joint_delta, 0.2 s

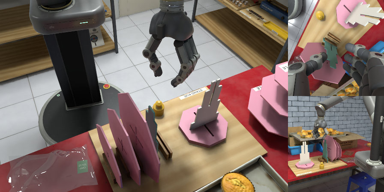R joints -11 27 29 94 -47 65 -10, 597 299 300, 25 -5 -97, 69 71 15, 44, tips 0 -35 175, 30 31 178, 0 32 178, -30 31 178. Torso joints 747. Camera 1103 87 789, -65 18 -74, 26 97 0

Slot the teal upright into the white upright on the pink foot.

R515514486450522555503502t500499501i500502500m500501500r500502500
